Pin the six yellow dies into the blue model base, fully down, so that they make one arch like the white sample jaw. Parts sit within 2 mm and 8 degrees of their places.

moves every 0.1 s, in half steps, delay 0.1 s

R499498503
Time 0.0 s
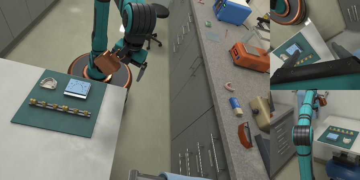C551 R519619360500600500589500454110

E510507
E535525
E569549
E597569
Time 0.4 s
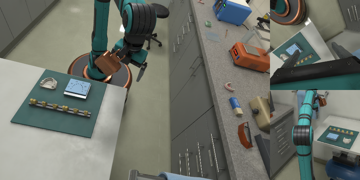C551 R519619360500600500589500454110

E609578
E600571
E571550
hold
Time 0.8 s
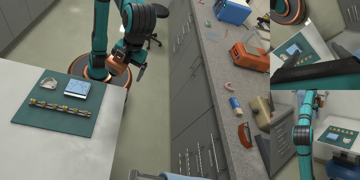C551 R519619360500600500589500454110

hold
hold
hold
hold
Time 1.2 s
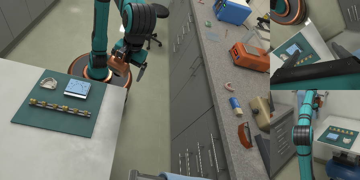C551 R519619360500600500589500454110

hold
R482504496500508500483
R462516488500518500466
R422536471500538500500
R388556455500554500477
R362568445500568500500
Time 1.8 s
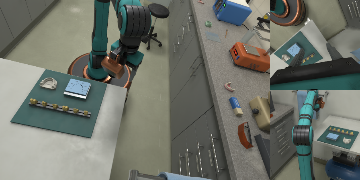C551 R512622357500600500582500443066

R353576440498574501483
R353578442499578501500
R356580445499580501484
R365582448499580502500
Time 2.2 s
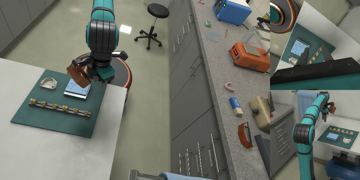C551 R489635347501600500553500415032

R373580453499580502500
R386580457499578502500
R400574463499574502500
R428560473500560502500
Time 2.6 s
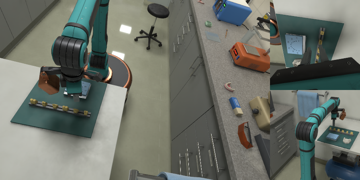C551 R469648339501600500512500401026

R455542483500544502500
R478522494
hold
hold
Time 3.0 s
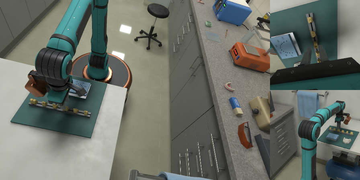C551 R462655336500600500488500401026

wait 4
R500496504
hold
hold
R500510500500502500500
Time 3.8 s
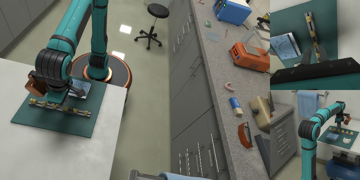C551 R461655336500600500487500401026

R500524500
R498534500
R498534500
R498526502
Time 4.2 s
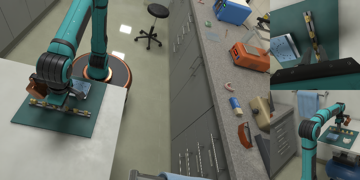C551 R461660336500600500487500401026

R500518502
hold
hold
hold
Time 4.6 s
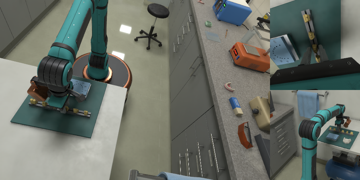C551 R461662336500600500487500401026

R498498502498500500474
hold
hold
hold
hold
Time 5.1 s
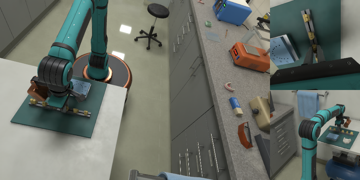C551 R461663336500600500487500401014

hold
R500484502
R501470504
R501450508500492500500
R500438516500480500500
R500434530500456500500
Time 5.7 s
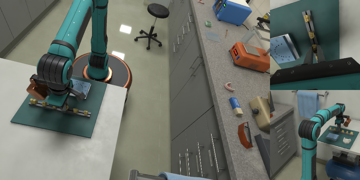C551 R461658336500600500488500401014

R500438544500436500500
R500452554500420500500
R500466560500414500500
R501482561500410500500
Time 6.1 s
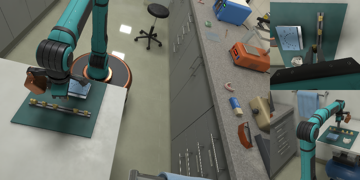C551 R462649343500600500523500403014

R502490561500410500500
R503496563500408500500
R502498562500408500500
R502500561500410500500
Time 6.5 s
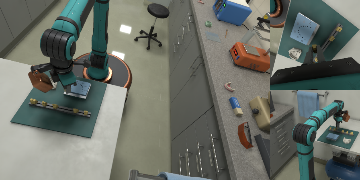C551 R462648352500600500568500426014

R501502557500416500500
R500504547500432500500
R501502534500450500500
R500504520500472500500
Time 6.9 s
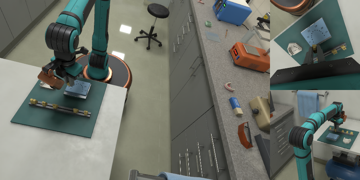C551 R462648361500600500593500463014

R502504510
hold
hold
hold
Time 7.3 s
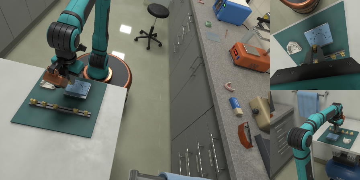C551 R462649362500600500596500471014

R499498502
R499502502500498500500
R499508502
R499512502
R499514502500498500500
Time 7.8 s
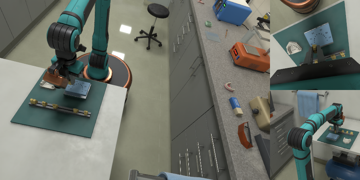C551 R462650362500600500596500472014

R501512502
R501512502
R501512502
R501514502
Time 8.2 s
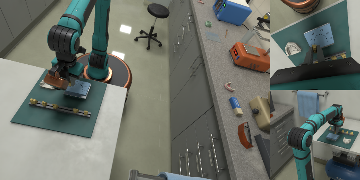C551 R462653362500600500596500473014

R501514502
R501514502
R499512502
R499512502
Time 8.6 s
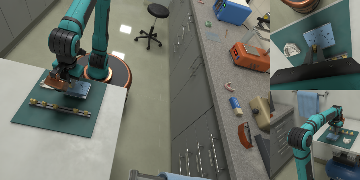C551 R462655362500600500596500473014

R499512502
R501514502
R501514502
R501510502
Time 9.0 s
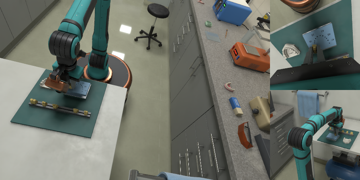C551 R462658362500600500596500473014

hold
hold
R501500502500500500510
R501500502500500500505
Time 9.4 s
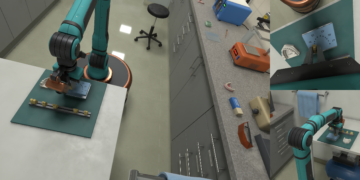C551 R462659362500600500596500473024

hold
hold
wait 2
R501476502
R499456502500498500507
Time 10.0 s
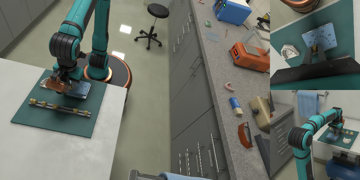C551 R462658362500600500596500473019

R496448499500492500500
R492454494500482500500
R483472484500462500500
R477486473500444500500
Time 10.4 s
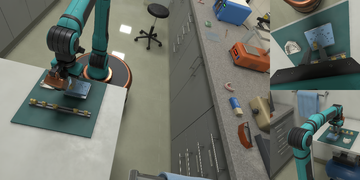C551 R461651361500600500598500481026

R469496467500428500500
R468500463500422500500
R466498464500420500500
R466498464500420500500
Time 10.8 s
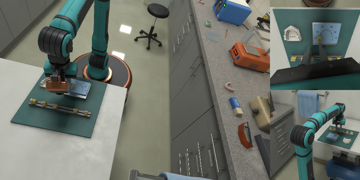C551 R456651355500600500598500522026

R465498463500418500500
R464498462500418500500
R465498463500418500500
R464498463500418500500
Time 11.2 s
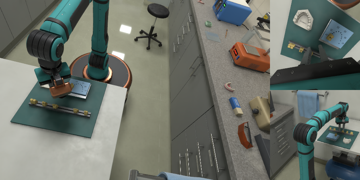C551 R450651349500600500578500563026

R465504464500418500500
R466510463500420500500
R466516463500420500500
R468520466500424500500
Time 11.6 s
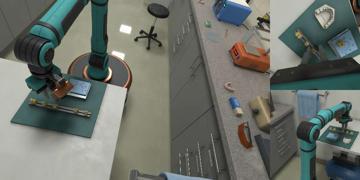C551 R445652343500600501542500591026

R474520472498438501500
R481518481498456501500
R489512490498476500500
hold
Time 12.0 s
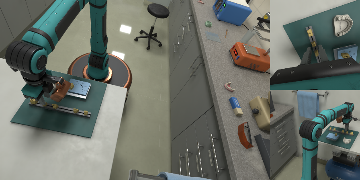C551 R441656339500600500514500599026

hold
hold
hold
R500510502
R500522502500498500500
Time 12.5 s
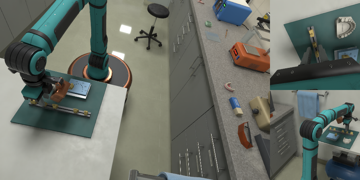C551 R441656339500600500513500599026

R500532502
R500532500
R500524502
R500516502
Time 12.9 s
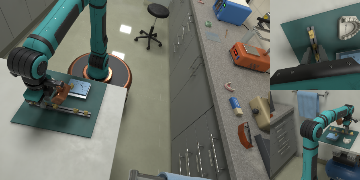C551 R441662338500600500512500599026

hold
hold
hold
R500498502500500500474
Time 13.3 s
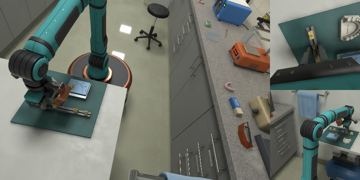C551 R441663338500600500512500599026

hold
hold
hold
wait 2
R500484502
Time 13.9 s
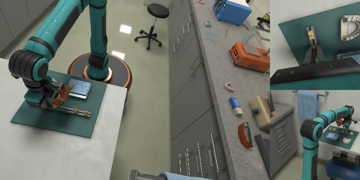C551 R441663338500600500512500599013

R500470504
R505450509500492500500
R515438520500482500500
R531434541500462500500
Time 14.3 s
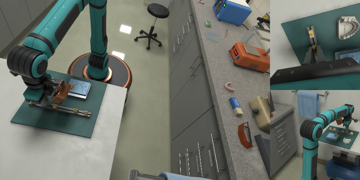C551 R442657339500600500509500600013

R545438558500444500500
R557452574500428500500
R562468579500420498500
R564484583502418498500
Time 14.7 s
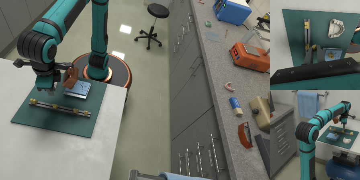C551 R450649349499600499474500596013

R567494583502418499500
R565500580502420501500
R561502576500424500500
R548502563500438500500
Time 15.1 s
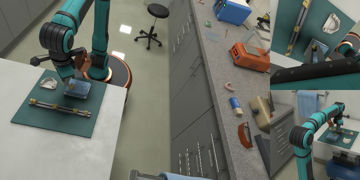C551 R460648362499600500434500575013

R534504546501456498500
R520504527501474499500
R510504512
R504502505
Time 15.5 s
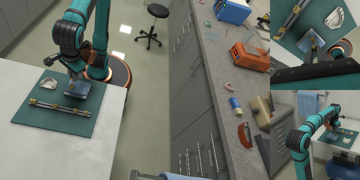C551 R465649368500600500420500560013

hold
R500500503
hold
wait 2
R501500502
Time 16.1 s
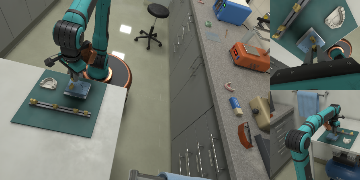C551 R465650368500600500420500560013

R500504503
R500510503
R500512503
R500514503
R500512503
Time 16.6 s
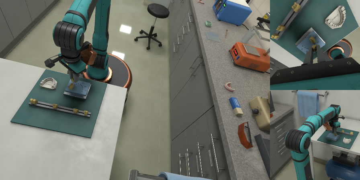C551 R465652368500600500420500560013

R500512503
R500512503
R500514500
R500514500
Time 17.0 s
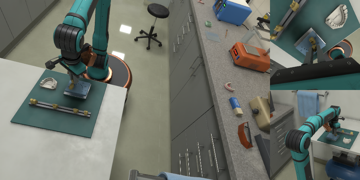C551 R465654368500600501420500560013

R500514500
R500512503
R500512503
R500512503
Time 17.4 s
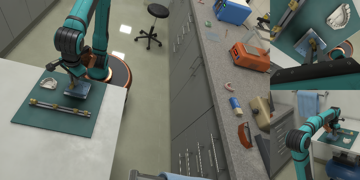C551 R465657368500600501420500560013

R500514503
hold
R500506503
hold
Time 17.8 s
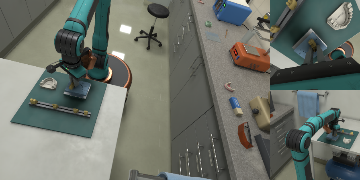C551 R465659368500600500420500560013

hold
R501500502500500500510
R501500502500500500505
hold
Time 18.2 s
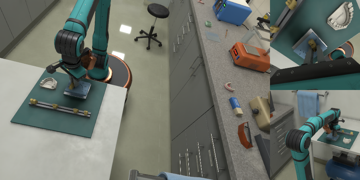C551 R465659368500600500420500560023

R500498503
hold
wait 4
R501476502
R501456502500500500508
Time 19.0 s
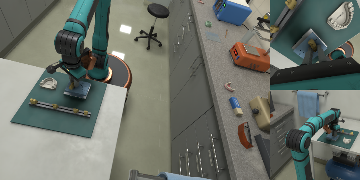C551 R465659368500600500420500560018

R502448493500508500500
R506454481500518500500
R511472459500538500500
R518486437500558500500
